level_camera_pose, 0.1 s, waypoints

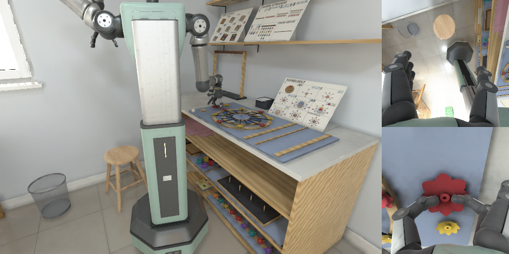R 214 491 1614, 0 100 -1, -48 1 88, 22, tips 0 -21 128, 23 102 129, 0 19 130, -23 101 131. L -579 -7 1445, 0 100 0, 98 0 19, 126, tips 0 76 145, 23 -74 147, 0 -74 147, -23 -74 147. Base. Camera 1308, -1 38 92, 100 2 0
R554623654500600499452501588022t500500500i500500500m500500500r500500500 L355498611500600500598500519126t500500500i500500500m500500500r500500500 B500500500

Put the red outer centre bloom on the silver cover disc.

R554623653501600499451501587012t500506501m500494500r500502498 L356498612500600500598500519126
